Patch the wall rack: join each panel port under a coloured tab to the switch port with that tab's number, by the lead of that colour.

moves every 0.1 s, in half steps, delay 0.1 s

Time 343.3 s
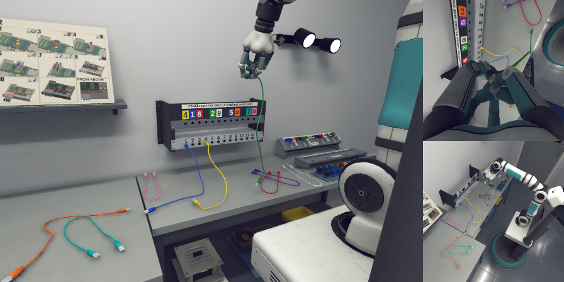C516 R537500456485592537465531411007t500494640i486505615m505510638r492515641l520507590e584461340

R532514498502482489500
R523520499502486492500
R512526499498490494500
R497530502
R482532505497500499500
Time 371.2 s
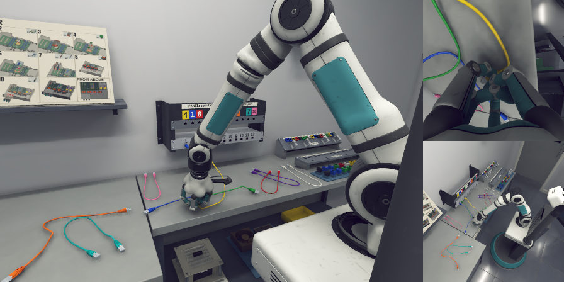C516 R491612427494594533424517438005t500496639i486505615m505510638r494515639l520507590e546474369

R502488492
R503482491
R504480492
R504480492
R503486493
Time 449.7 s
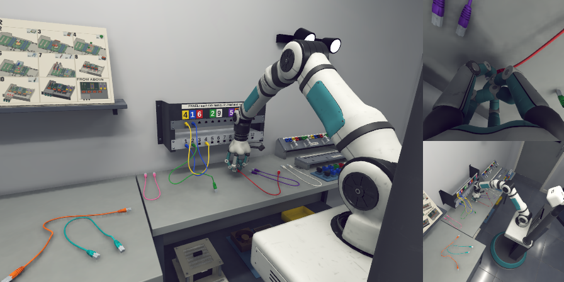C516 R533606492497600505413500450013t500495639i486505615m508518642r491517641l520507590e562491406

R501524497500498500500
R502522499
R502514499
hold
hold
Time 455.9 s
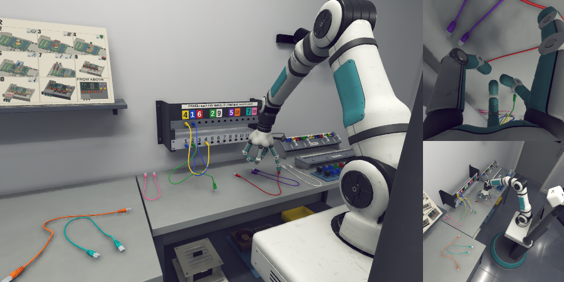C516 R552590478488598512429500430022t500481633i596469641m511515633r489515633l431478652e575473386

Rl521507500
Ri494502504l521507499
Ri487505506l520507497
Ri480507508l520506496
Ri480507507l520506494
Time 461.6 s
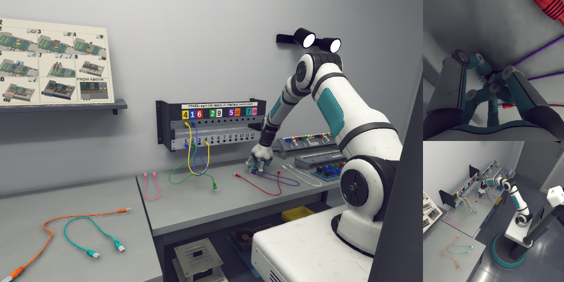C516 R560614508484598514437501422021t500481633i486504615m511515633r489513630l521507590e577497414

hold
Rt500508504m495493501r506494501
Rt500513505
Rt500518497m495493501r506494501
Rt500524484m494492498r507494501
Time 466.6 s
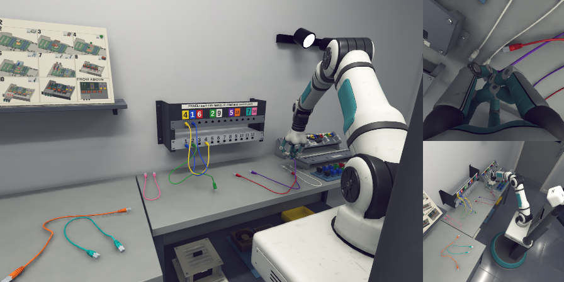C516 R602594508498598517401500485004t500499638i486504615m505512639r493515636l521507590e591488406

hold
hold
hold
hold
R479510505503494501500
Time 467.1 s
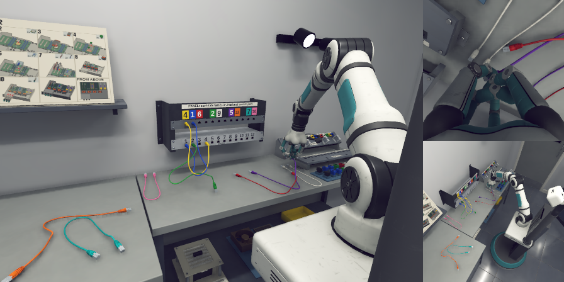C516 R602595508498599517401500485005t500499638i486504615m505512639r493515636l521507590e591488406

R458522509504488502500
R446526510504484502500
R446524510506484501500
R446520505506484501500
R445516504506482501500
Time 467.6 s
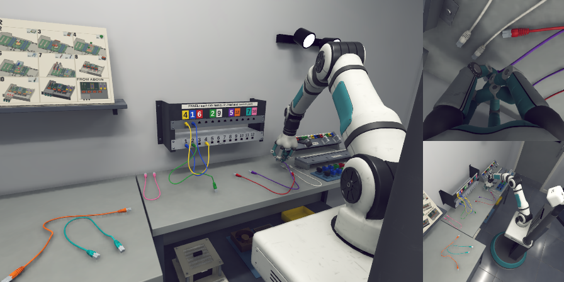C516 R590601511495598520404500474005t500499638i486504615m505512639r493515636l521507590e588490408

R445512501506482501500
R448510499507482503500
R457514498505486504500
R472518497504490502500
R484522498
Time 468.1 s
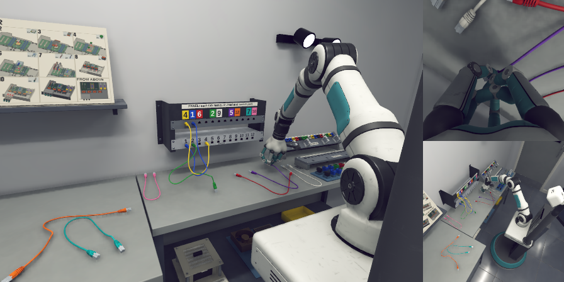C516 R577605511490597523408500460004t500499638i486504615m505512639r493515636l521507590e583491409

R494520499
R501522497
R502520499
R502512499
hold
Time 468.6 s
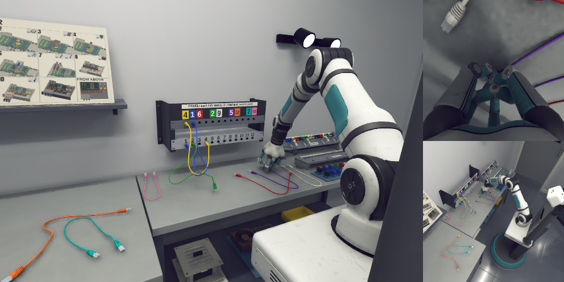C516 R575611511489597523409500458005t500499638i486504615m505512639r493515636l521507590e583493411

hold
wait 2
Rt500490503m505505500r496505499
Rt500489503m510509506r492506505
Rm511508506r494501504
Rt500489502m501498502r502493500
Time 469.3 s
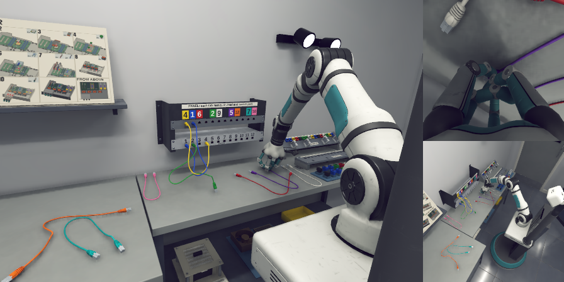C516 R575611511489597524409500459013t500493639i486504615m509515639r490517636l521507590e583494412

Rt500489502m497494501r503494501
R501500497t500494500r504495500
Rt500499498m496495500r505495500
Rt500502498m497498501r505496500
Rm500501503r506496500
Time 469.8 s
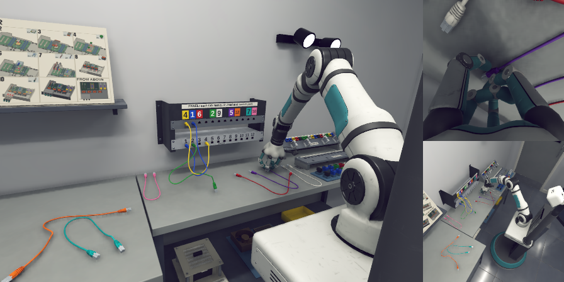C516 R575611511489597524409500459018t500481642i486504615m510513643r490513639l521507590e583494411

Rm501503503r506496500
Rr506496500
Rt500499501m501502501r504497501
Rm501501500r502499502
Rt500499502r498502504
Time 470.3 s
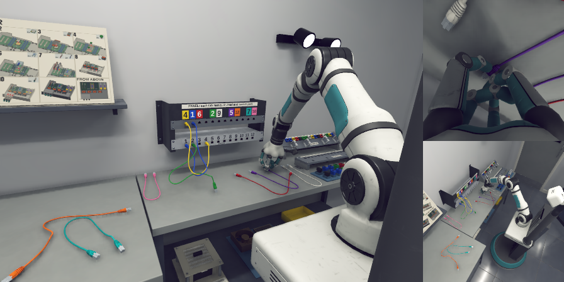C516 R575610511489596524409500458014t500482640i486504615m509514646r495509641l521507590e583493411

R505510497t500499502r494506505
Rt500498502r490511506
R505512497497500499500t500498502r491511506
R503510498t500498502r491511506
R503504498r491512506
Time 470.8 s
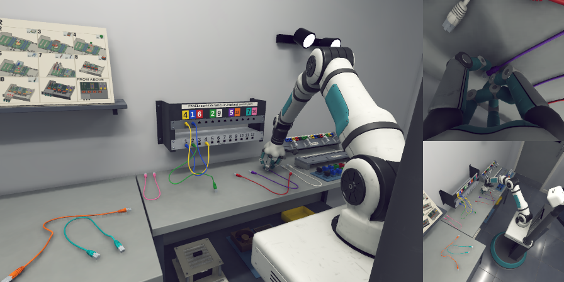C516 R576610511489596524409500458019t500480643i486504615m510514646r492512643l521507590e583493411

R501490497499498498500t500499501
R497476492r494510505
R488464479499492498500m500499500r502499500
R480462460497486499500r506493499
R475464449496484498500m500499501r506492498
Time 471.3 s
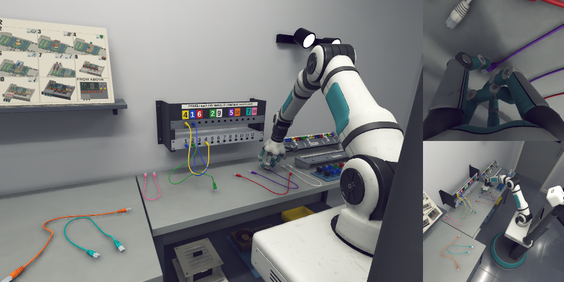C516 R575606509489597522410500456028t500478645i486504615m510514646r484523649l521507590e583490409

R472466444496482498500t500499500r504493498
R469468444496480498500t500498501
R470470445496480498500t500498502
R472470444493482497500t500499501
R472470444493482497500t500501500
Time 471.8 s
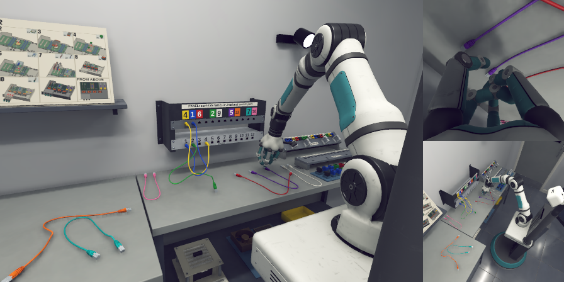C516 R568598497488598518418500443022t500477645i486504615m510514647r490514647l521507590e580481399

R472468444496480498500t500502499
R472470449496482498500t500502498
R482482466497488499500
hold
hold
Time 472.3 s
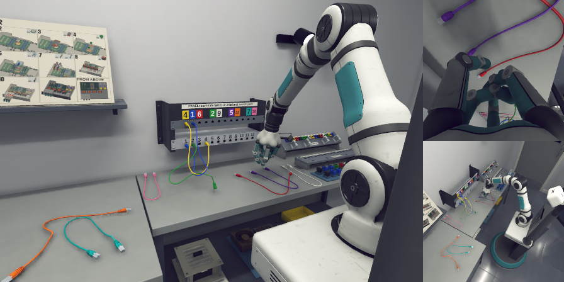C516 R560590482488598512429500430020t500479644i486504615m510514647r490513647l521507590e578474389

R503498501
hold
hold
R499494498502502499500t500508495i511497515m495493489r505493489l488496529
R497492499t500511490i566479538m497495487r504495487l438479562
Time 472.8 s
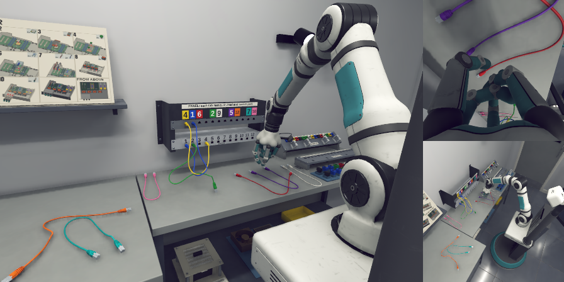C516 R560591482487599512429499429020t500479644i486504615m510514647r490513647l521507590e578474389

Rt500506489i624460513m500500488r500500488l374459543
Rt500496495m505507497r495505496
R501498497t500494497m504505497r496506497
Ri524493484l470490483
Rt500497498i508498493m501502498l489496492
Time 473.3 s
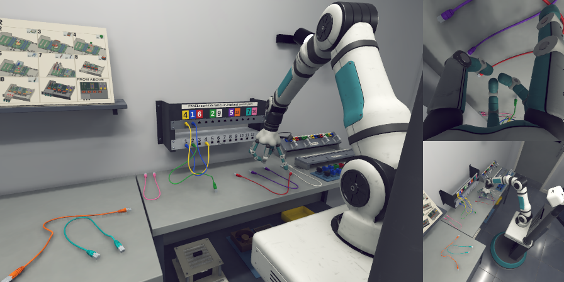C516 R560590482488599512429500430014t500485634i598468641m509512634r491512634l410471646e578474388

Rt500499499i504499496l491497493
Rl493498494
hold
Rl497499497
hold
hold
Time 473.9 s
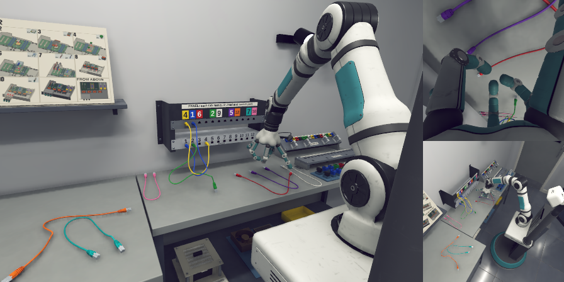C516 R560590482488599512429500430022t500481633i613463629m511515633r489515633l389464631e578474388

Ri495501503l496499496
Ri485505512l508503507
Ri484505511l510503508
Ri488504509l518506513
Rl518506512
Rl519506510
Rl520506509
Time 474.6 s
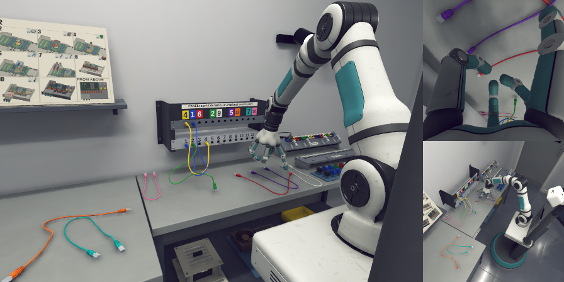C516 R560590482488599512429500430022t500481633i597468641m511515633r489515633l401468641e578474388

Rl520506508
Rl521507506
Rl521507505
Rl521507503
Rl521507501
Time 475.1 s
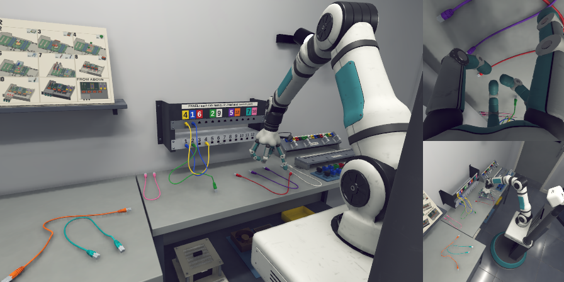C516 R560590482488599512429500430022t500481633i596469642m511515633r489515633l434479654e578474388

Ri494502503l521507500
Ri491503504l521507498
Ri480507508l521507497
Ri480507507l520507495
Ri480507506l520506494
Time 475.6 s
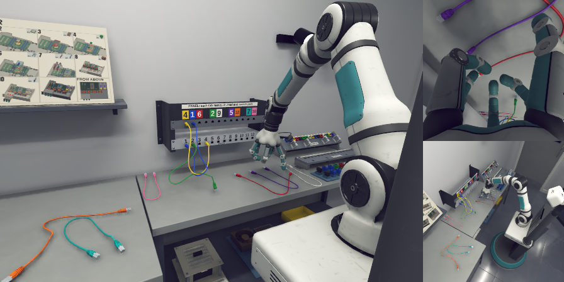C516 R560590482488599512429500430022t500481633i586472646m511515633r489515633l465489654e578474388

Ri479507504l519506492
Ri479507503l519506491
Ri479506501l518506490
Ri479506499l517506489
Ri480506498l516505488
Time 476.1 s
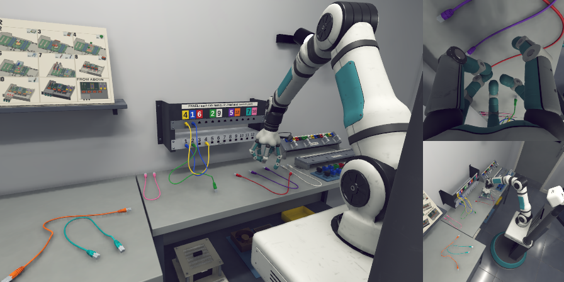C516 R560590482488599512429500430022t500481633i555482653m511515633r489515633l494498643e578474388

Ri480507497l515505487
Ri481507495l514504486
Ri481506494l511504487
R498500501500498500500i482506492l508503489
R483504511501492502500i482506491l504502491
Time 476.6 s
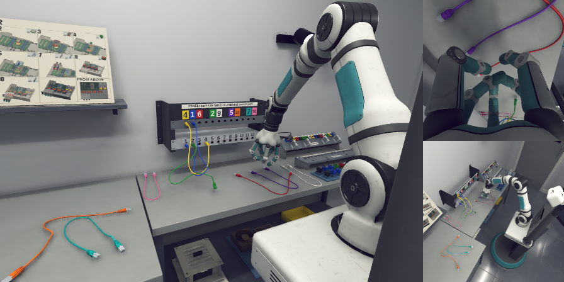C516 R560590482488599512429500430022t500481633i525492648m511516633r489515633l516504625e578474388

R469508521502488503500i483506490l502501493
R460510527505484504500i484505489l502501493
R462508526505484504500i485505488l501501493
R476506514i486504487l501500493
Ri487504486l501500493
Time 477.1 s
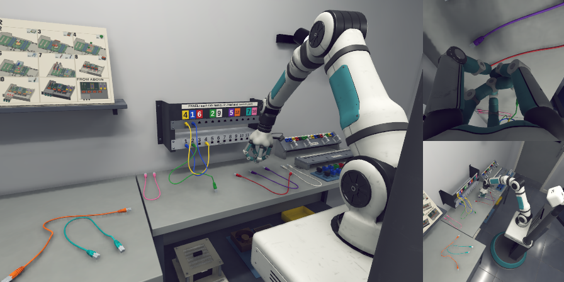C516 R552592487485598513437500422022t500481633i500500633m511516633r489515633l520507612e575477393

R502498499i488504485l500500493
Ri488504485l500500494
Ri489504485l499499494
Ri491503486l498499495
Ri493503487l498499496
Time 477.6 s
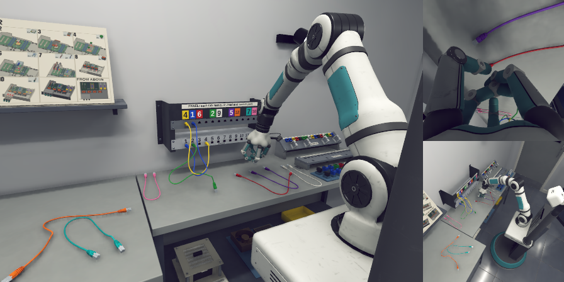C516 R550592488484598513438500422022t500482633i489503621m511516633r489516633l522508598e575478394

Ri494502488l498499498
hold
hold
hold
R510516510500502500500
R517534525500504500500
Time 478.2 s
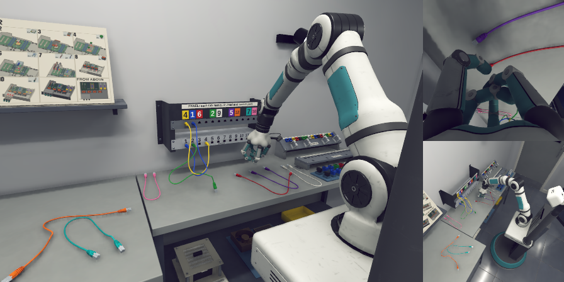C516 R551592488484598513437500422022t500481633i486504615m511516633r489516633l520507590e575478394

R520544533500504500500
R519542531500506500500
R516540528
R514538524500504500500
R508534519
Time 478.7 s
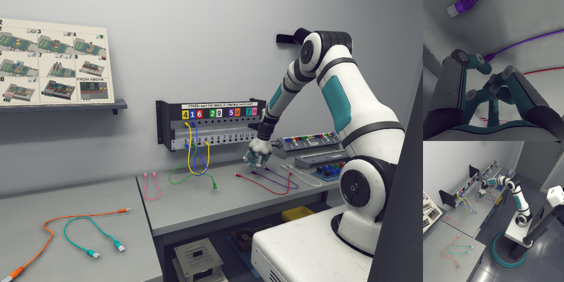C516 R555604497485598513434500425022t500481633i486504615m511516633r489516633l520507590e575485403

R502528513503502501500
R497524507
R497520502
R497514499500500500500
R499510498
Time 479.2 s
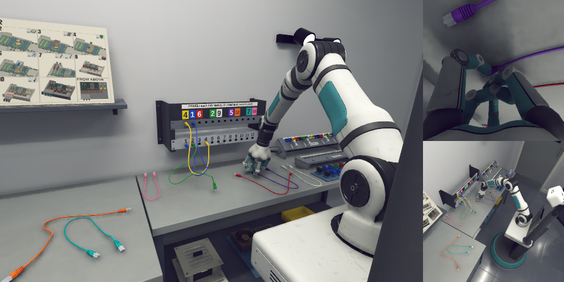C516 R555611500485598514433500426022t500481633i486504615m511516633r489516633l520507590e575490408

R502510499
R502508499
R502504499
R501500497
hold
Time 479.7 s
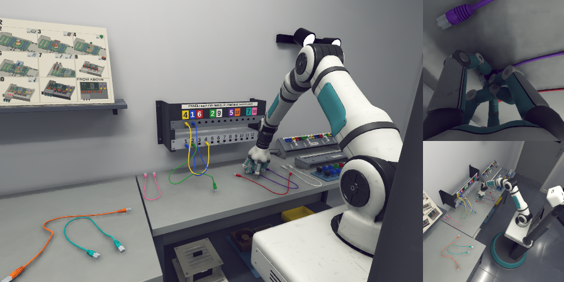C516 R555614500485598514433500426022t500481633i486504615m511515632r489516633l520507590e575492409

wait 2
Rt500513505m495493501r505493501
Rt500518498
Rt500522489m495493501r505493501
Rt500509500m495493500r505491499
Rt500520490m494492498r503490498
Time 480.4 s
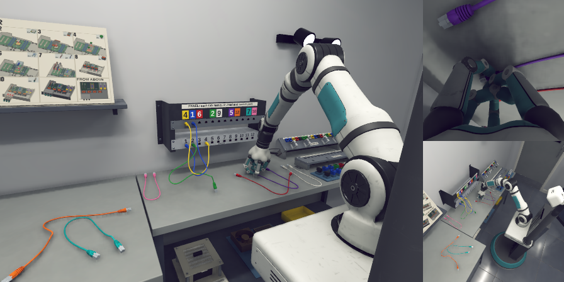C516 R555613500485598514433500426009t500491636i486504615m507511635r492515637l520507590e575491409

Rt500524482m494492498r502487497
Rt500525480m493490495r501486494
Rt500525480m493489493
hold
Rt500525479r501484492
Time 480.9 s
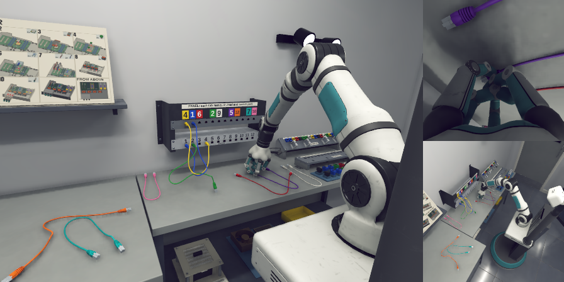C516 R555612500485598515433501426008t500495640i486504615m507511639r493516641l520507590e575491409

Rt500525479m493488492
hold
Rt500520482
R493514493t500514488
Rm494489493
